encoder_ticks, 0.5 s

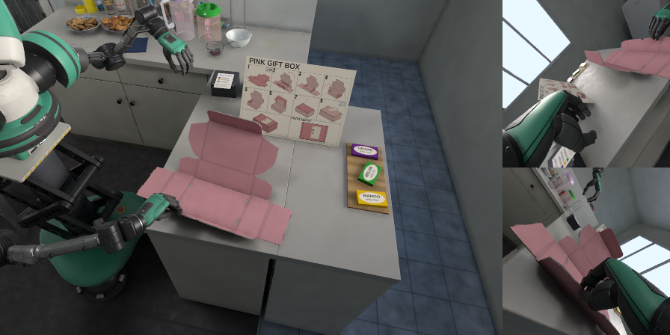R joints 45 37 -25 86 98 -62 -79, 603 -134 864, 40 38 -83, 5 90 44, 0, tips 17 40 124, 22 53 126, 4 52 125, -12 45 120, -28 50 109. L joints 13 59 33 120 78 -87 -3, 457 381 1022, 16 -6 -99, -92 34 -17, 29, tips 15 -25 124, 21 -69 125, 4 -70 126, -13 -70 122, -28 -72 109. Torso joints 195. Base. Camera 933 -572 1672, -12 63 -76, 98 21 2
2557,2467,1761,3029,3158,1345,1152,0,17,40,124,22,53,126,4,52,125,-12,45,120,-28,50,109,2200,2724,2420,3418,2939,1058,2012,29,15,-25,124,21,-69,125,4,-70,126,-13,-70,122,-28,-72,109,195,0,0,2048

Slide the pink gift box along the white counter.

2685,2335,1658,2911,3117,1271,1253,0,18,70,109,19,34,117,4,45,121,-13,49,123,-28,50,109,2200,2724,2420,3419,2940,1057,2013,30,15,-25,124,21,-69,125,4,-70,126,-13,-70,122,-28,-73,109,195,0,0,2048
